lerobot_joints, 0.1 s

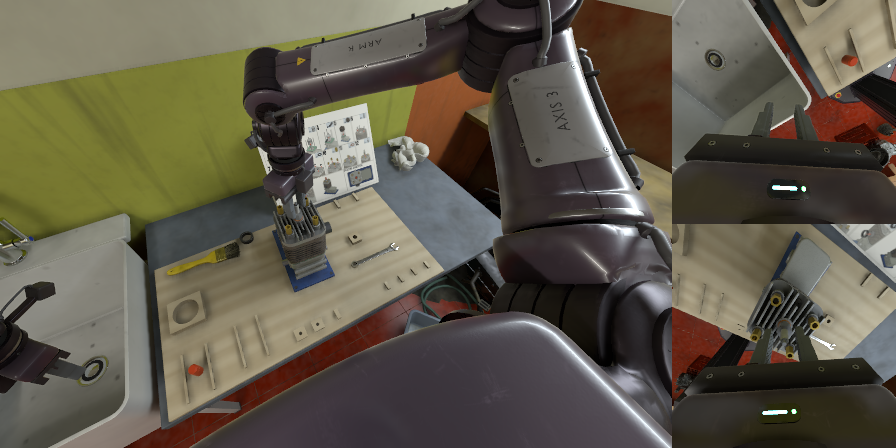R joints 118 28 -120 96 -72 22 122, 509 -136 1062, 0 0 -100, 55 -83 0, 31. L joints 113 69 -126 108 -77 3 -94, 418 365 971, -4 3 -100, -67 -75 0, 30. Torso joints 797. Base. Head -28 52. Camera 123 -34 1500, 54 -29 -79, -47 -88 0
{"right_j1.pos": 117.9, "right_j2.pos": 27.9, "right_j3.pos": -119.5, "right_j4.pos": 96.1, "right_j5.pos": -71.6, "right_j6.pos": 22.4, "right_j7.pos": 122.0, "right_grip.pos": 29, "left_j1.pos": 112.9, "left_j2.pos": 68.5, "left_j3.pos": -125.9, "left_j4.pos": 108.2, "left_j5.pos": -76.8, "left_j6.pos": 3.1, "left_j7.pos": -94.4, "left_grip.pos": 27, "t1.pos": 796.5, "forward.pos": 0.0, "left.pos": 0.0, "turn_left.pos": 0.0, "pan.pos": -28.0, "tilt.pos": 52.0}

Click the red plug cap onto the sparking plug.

{"right_j1.pos": 122.6, "right_j2.pos": 26.5, "right_j3.pos": -119.6, "right_j4.pos": 95.9, "right_j5.pos": -72.8, "right_j6.pos": 27.0, "right_j7.pos": 122.4, "right_grip.pos": 34, "left_j1.pos": 112.9, "left_j2.pos": 68.6, "left_j3.pos": -125.9, "left_j4.pos": 108.2, "left_j5.pos": -76.7, "left_j6.pos": 3.1, "left_j7.pos": -94.5, "left_grip.pos": 27, "t1.pos": 797.0, "forward.pos": 0.0, "left.pos": 0.0, "turn_left.pos": 0.0, "pan.pos": -28.0, "tilt.pos": 52.0}
